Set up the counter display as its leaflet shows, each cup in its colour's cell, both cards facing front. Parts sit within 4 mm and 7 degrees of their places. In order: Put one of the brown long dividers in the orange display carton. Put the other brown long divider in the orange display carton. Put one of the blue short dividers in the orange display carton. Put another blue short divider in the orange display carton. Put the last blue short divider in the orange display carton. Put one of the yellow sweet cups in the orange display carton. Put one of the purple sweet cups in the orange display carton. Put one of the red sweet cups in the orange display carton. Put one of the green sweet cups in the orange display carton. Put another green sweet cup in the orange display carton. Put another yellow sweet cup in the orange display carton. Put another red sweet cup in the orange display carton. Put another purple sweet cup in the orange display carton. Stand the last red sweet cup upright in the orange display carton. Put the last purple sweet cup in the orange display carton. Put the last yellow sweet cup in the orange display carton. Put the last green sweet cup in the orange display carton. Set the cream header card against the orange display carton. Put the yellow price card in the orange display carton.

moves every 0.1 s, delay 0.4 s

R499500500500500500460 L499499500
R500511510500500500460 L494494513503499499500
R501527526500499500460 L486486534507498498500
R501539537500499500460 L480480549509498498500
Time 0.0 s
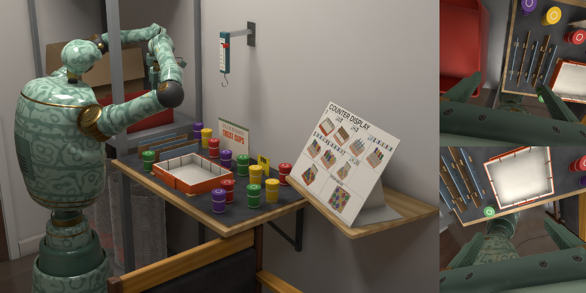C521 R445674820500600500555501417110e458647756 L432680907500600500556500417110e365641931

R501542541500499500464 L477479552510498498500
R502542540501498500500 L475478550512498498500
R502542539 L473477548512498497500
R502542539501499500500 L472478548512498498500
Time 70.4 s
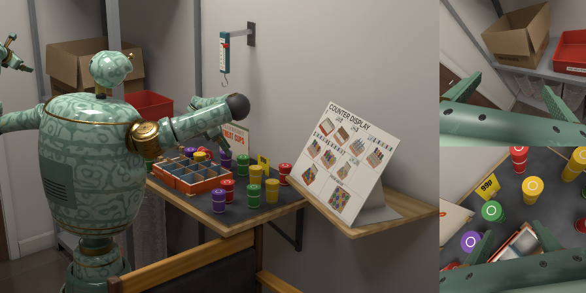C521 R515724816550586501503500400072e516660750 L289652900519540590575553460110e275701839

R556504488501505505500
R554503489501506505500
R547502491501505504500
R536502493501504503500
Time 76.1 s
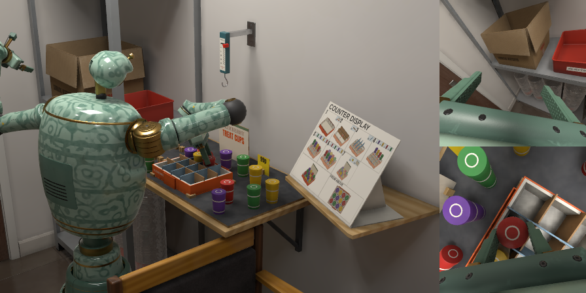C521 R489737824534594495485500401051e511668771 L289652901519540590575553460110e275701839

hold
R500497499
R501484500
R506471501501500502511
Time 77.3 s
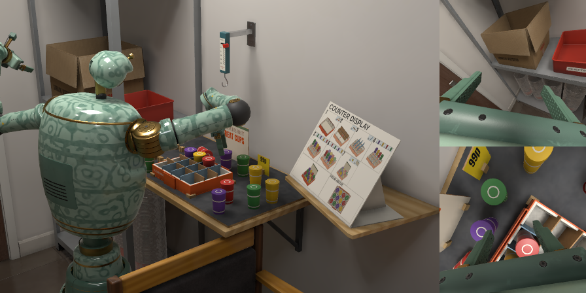C521 R509726828514599497486499401073e515666760 L289652901519540590575553460110e275701839

R503507501
hold
hold
R500500499
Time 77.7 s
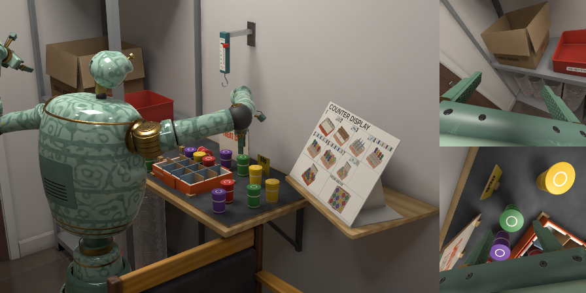C521 R522728830499600500486499401073e516669759 L289652901519540590575553460110e275701839

R500502499
R500513500
R500523499
R500523499
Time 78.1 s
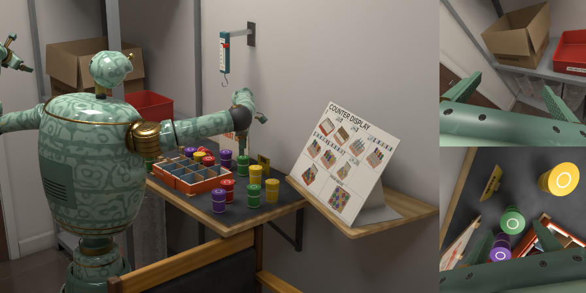C521 R522728830500600500486500401073e516669759 L289652901519540590575553460110e275701839

R500516499
R499508500
R499503500
hold
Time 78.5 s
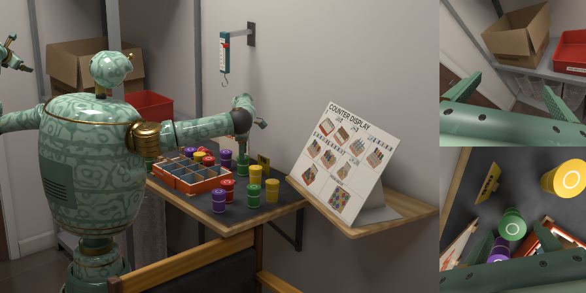C521 R523736830500600499486499401073e516673759 L289652901519540590575553460110e275701839

hold
R500500499500500500474
hold
hold
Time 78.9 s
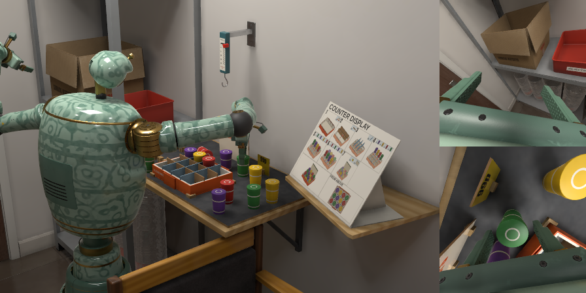C521 R522738830500600500486500401073e516674760 L289652901519540590575553460110e275701839

hold
R499491499
R498475499500500500495
R493463495
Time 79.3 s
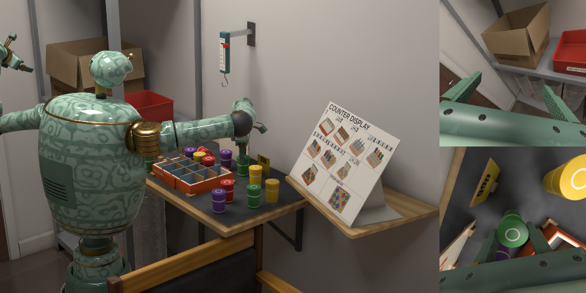C521 R522738830500600500486500401051e516675759 L289652901519540590575553460110e275701839

R486459489
R476463481
R466470474
R460478469
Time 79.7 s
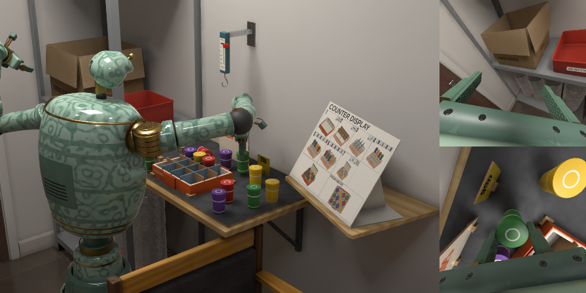C521 R521729829500600500486500401051e516670758 L289652901519540590575553460110e275701839

R458485468
R465497474
R480511484
R492515493
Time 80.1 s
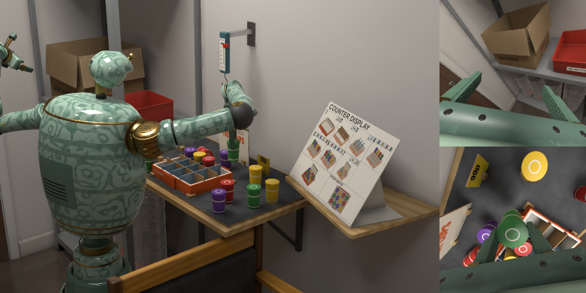C521 R508717819501600500486500401051e517663748 L289652901519540590575553460110e275701839

R498509498500500501500
hold
hold
hold
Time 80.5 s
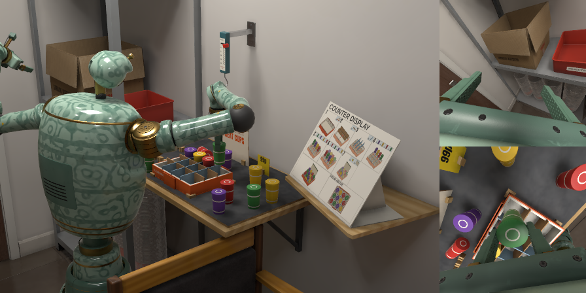C521 R498719812500600500486500401051e517665743 L289652901519540590575553460110e275701839

R499517499
R498534498
R498540498
R499535499
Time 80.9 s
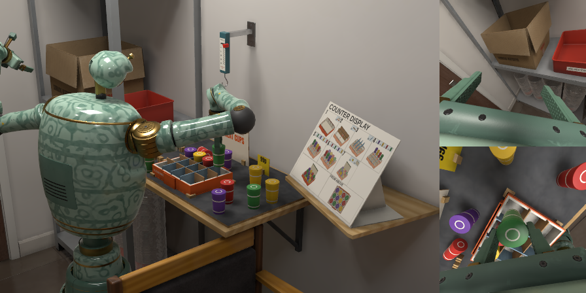C521 R498719812500600500486500401051e518665743 L289652901519540590575553460110e275701839

R499523500
R500511500
R500503499
R500501499500500500510
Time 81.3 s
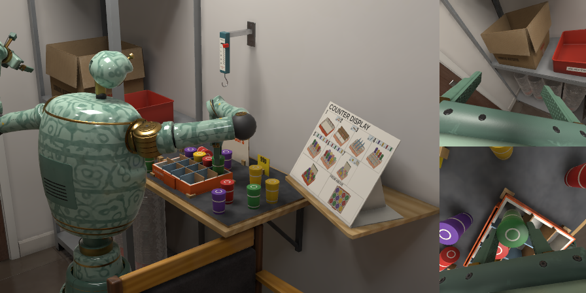C521 R498734812500600500486500401051e519673744 L289652901519540590575553460110e275701839

hold
hold
hold
R500496500
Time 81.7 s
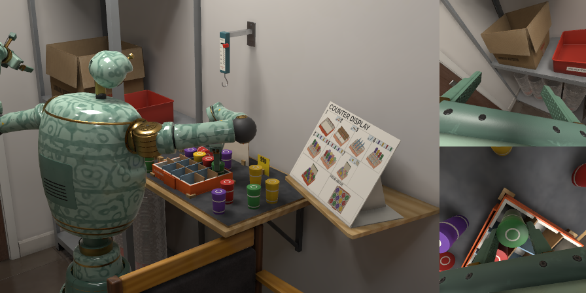C521 R497737812500600500486500401060e519674744 L289652901519540590575553460110e275701839

R498483501
R493471503500500500511
R476474510
R458486518
R449494523
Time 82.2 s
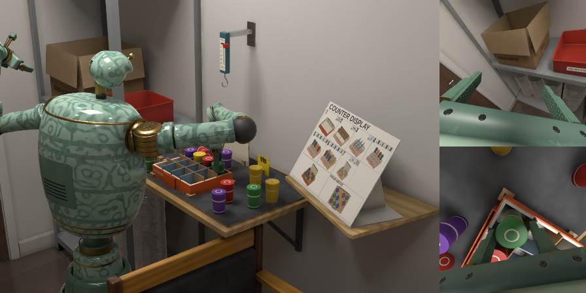C521 R498736812500600500486500401061e519673744 L289652901519540590575553460110e275701839

R447497523
R446497522
R446497522
R446497523
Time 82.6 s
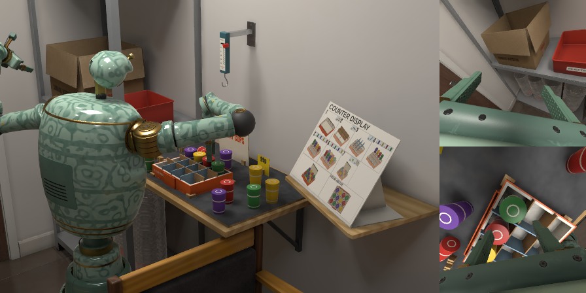C521 R485728817500600500486500401072e517669756 L289652900519540590575553461110e275701839

R446498524
R447497524e471506545
R447497523e467506543
R446497523e463502540
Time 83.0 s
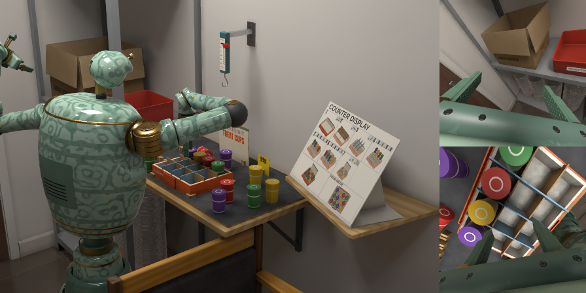C521 R463726827501600499486499401072e509668777 L289652901519540590575553461110e275701839

R448498522
R462505516
R478512510
R492510505
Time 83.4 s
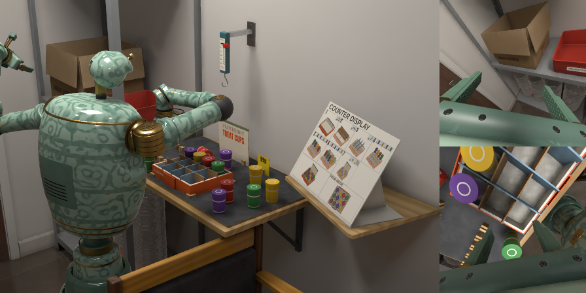C521 R440725837501600499486499401072e494669796 L289652901519540590575553461110e275701839

hold
hold
hold
R501513498
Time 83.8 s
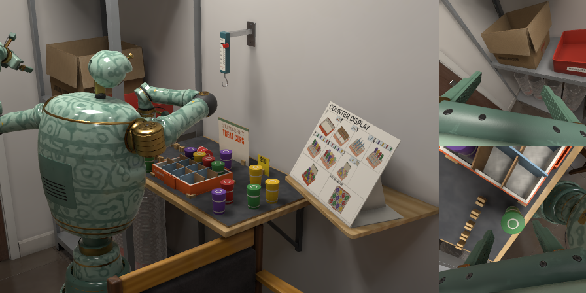C521 R426728843501600499486499401072e485671803 L289652901519540590575553460110e275701839

R502524496
R502523497
R501515499
R500509499
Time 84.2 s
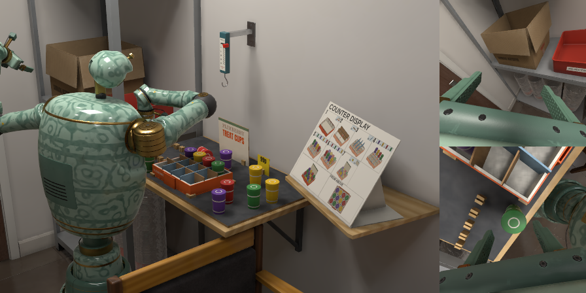C521 R426729844500600500486500401072e485673803 L289652901519540590575553460110e275701839

hold
R500501500
R500500500500500500475
hold
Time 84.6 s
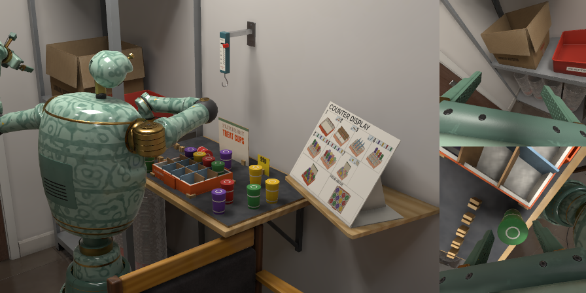C521 R427738843500600499486499401072e486677803 L289652901519540590575553460110e275701839

hold
hold
R500497500
R500483500501500500495
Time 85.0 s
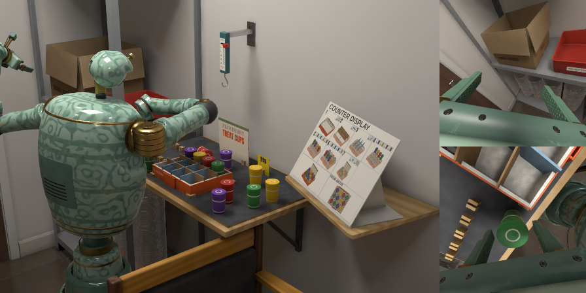C521 R427738843500600499486499401052e486677803 L289652901519540590575553460110e275701839

R500468500
R501461499500500500500
R504461499
R519468499
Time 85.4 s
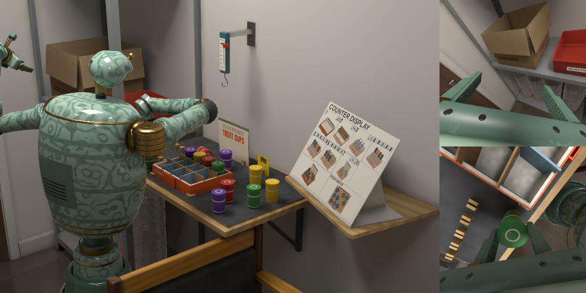C521 R427736843500600500486500401051e486676803 L289652901519540590575553460110e275701839

R537477497e523489479
R550486496
R555494496
R549503496
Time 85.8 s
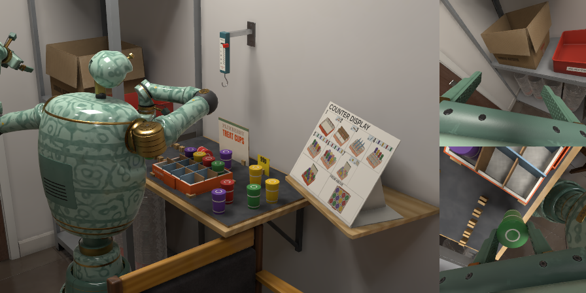C521 R430720843500600500486500401051e488666800 L288652901519540590575553460110e275701839

R539509496
R522509498
R508503499
hold
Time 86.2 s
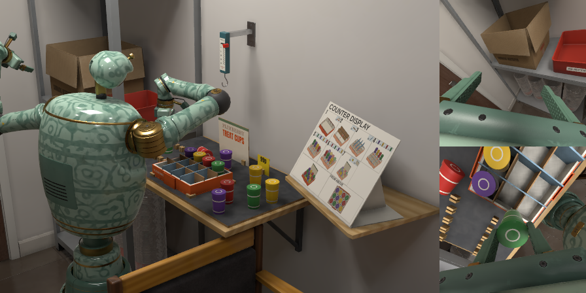C521 R451717841499600500486500401051e500664788 L289652901519540590575553460110e275701839

hold
R500517499
R501534498
R501540498
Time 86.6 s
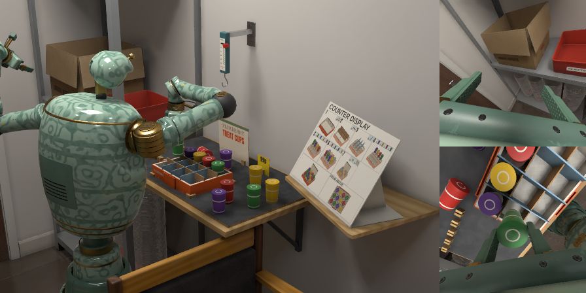C521 R457719840500600500486500401051e503665785 L289652901519540590575553460110e275701839

R500535499
R499523499
R499511499
hold
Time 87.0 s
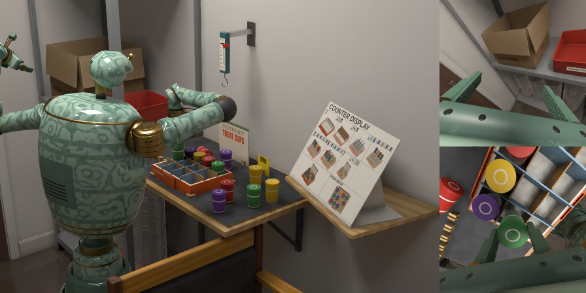C521 R457731840500600500486500401051e504672785 L289652901519540590575553460110e275701839

R500500499500500500511
hold
hold
hold
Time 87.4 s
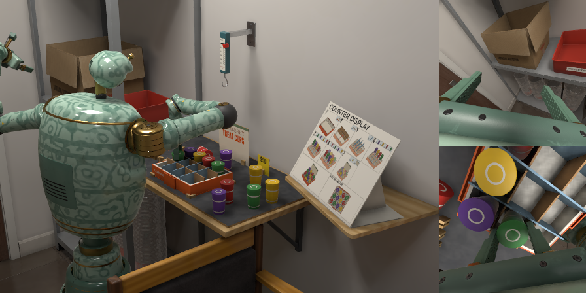C521 R457737840500600500486500401051e504676786 L289652901519540590575553460110e275701839

R500497500
R502483499
R507471497500500500511
R524475489
R541487480
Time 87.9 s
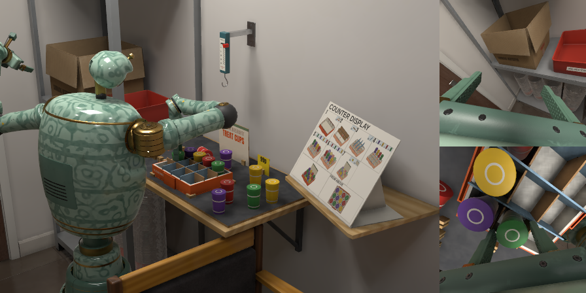C521 R457737840500600500486500401062e504676786 L289652901519540590575553460110e275701839

R551494475
R553497475
R553498475
R552498475
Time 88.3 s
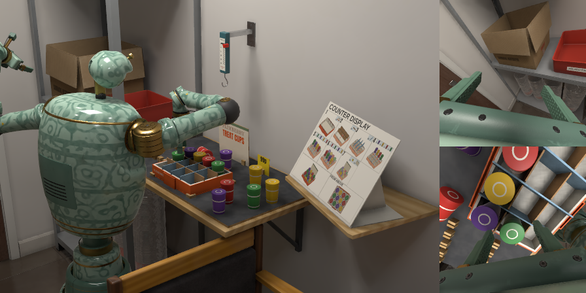C521 R467728835500600500486500401073e509669777 L289652901519540590575553460110e275701839

R553498475
R554497475
R553497475
R553498474
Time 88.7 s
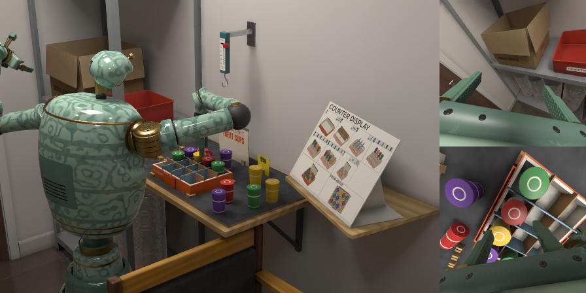C521 R489727824499600500486500401073e516669758 L289652901519540590575553460110e275701839

R553498474
R553499475
R548505478
R540511481499500499500
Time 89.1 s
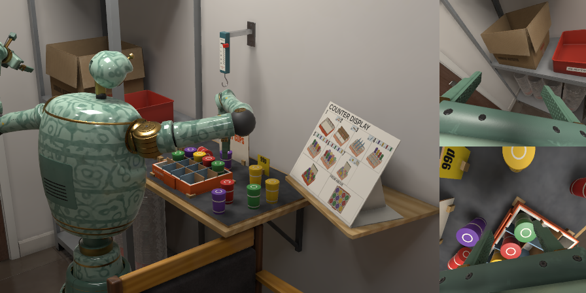C521 R511726814499600500486500401073e518668742 L289652901519540590575553460110e275701839

R524509489
hold
hold
R499500500
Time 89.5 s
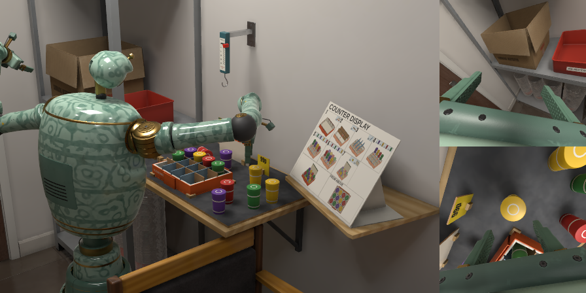C521 R531728804499600500486500401073e518670734 L289652901519540590575553460110e275701839

R500500499
hold
R500506500
R500519500
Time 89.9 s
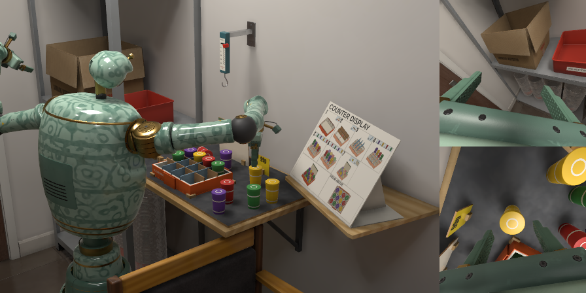C521 R533729803499600500486500401073e518670733 L289652901519540590575553460110e275701839

R501524500
R501519499
R500511500
R499505500
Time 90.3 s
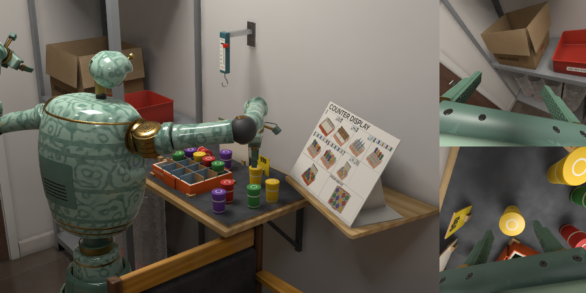C521 R533732803500600500486499401073e519672734 L289652901519540590575553460110e275701839

hold
hold
R500500499500500500474
hold
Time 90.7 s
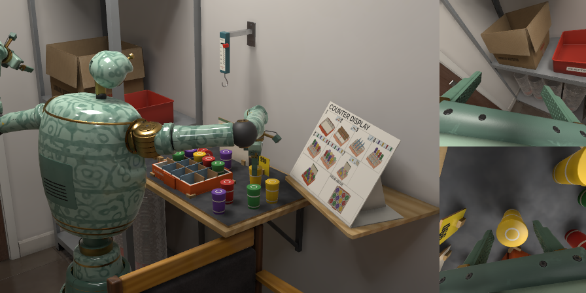C521 R533738803500600500486499401073e519674734 L289652901519540590575553460110e275701839

R500500500
hold
R500497500
R500484500500500500495
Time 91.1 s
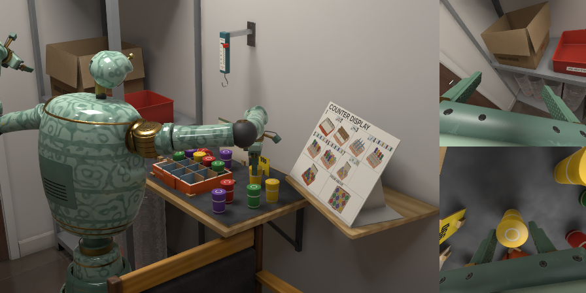C521 R533738803500600500486500401051e519674734 L289652901519540590575553460110e275701839

R500468500
R500460500
R499459500
R495460501
R487463502
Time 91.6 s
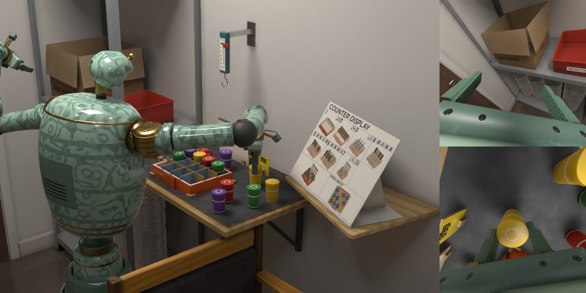C521 R533734803500600500486499401051e518672733 L289652901519540590575553460110e275701839

R469473506
R453485510
R445492511
R443494511
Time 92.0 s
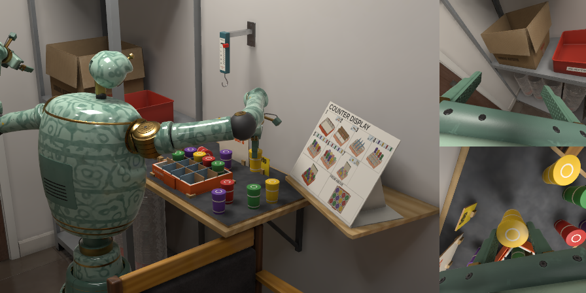C521 R532717803500600500486500401051e517665733 L289652901519540590575553461110e275701839

R443494511
R442494511
R442495511
R444497511
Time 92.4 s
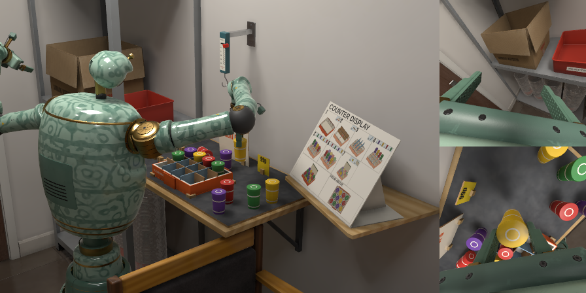C521 R512710807500600499486499401051e517662738 L289652901519540590575553461110e275701839

R453506510501500502500
R464518507
R480526503
R492528501
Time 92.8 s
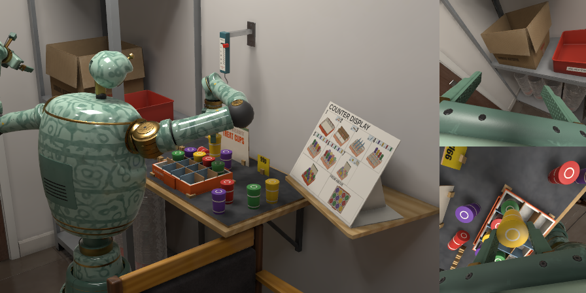C521 R488708812501600499486499401051e516660749 L289652901519540590575553461110e275701839

R498519500
hold
hold
hold
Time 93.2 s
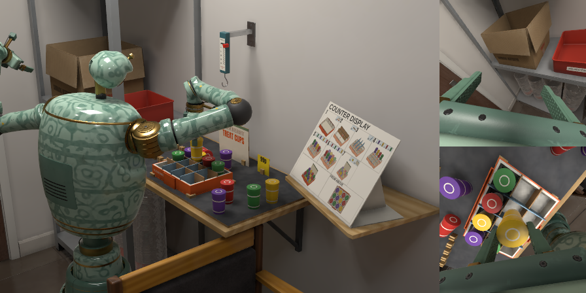C521 R476716815500600500486500401051e516665756 L289652901519540590575553460110e275701839

R500517499
R501535498
R501541498
R500536499
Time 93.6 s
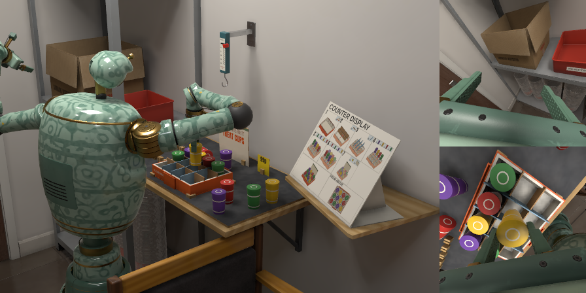C521 R476719815499600500486500401051e516666756 L289652901519540590575553460110e275701839

R499523500
R499511500
R500503500
R500502499500500500510
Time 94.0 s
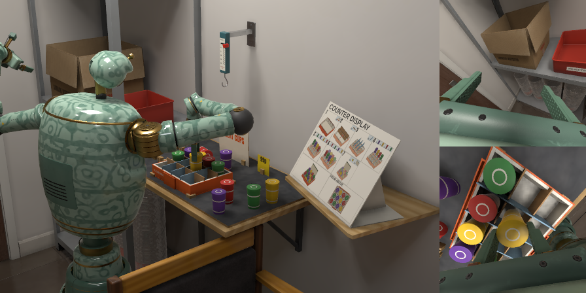C521 R476733815499600500486500401051e517674756 L289652901519540590575553460110e275701839

hold
hold
hold
R500496500
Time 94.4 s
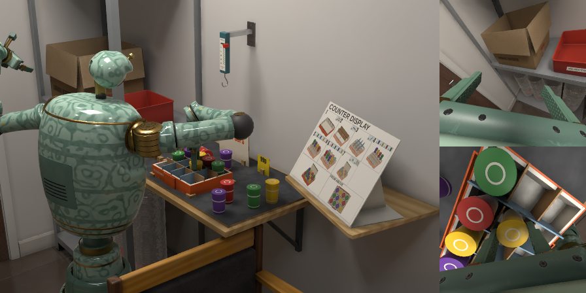C521 R476737815500600500486500401052e517676757 L289652901519540590575553460110e275701839

R501483499
R503469496
R510469484
R519478470500500500511
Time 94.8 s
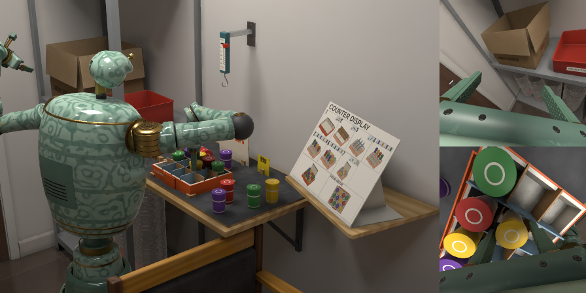C521 R476738815499600500486500401061e517676757 L289652901519540590575553460110e275701839

R527490459
R531499453
R532504451
R532504450499500499500
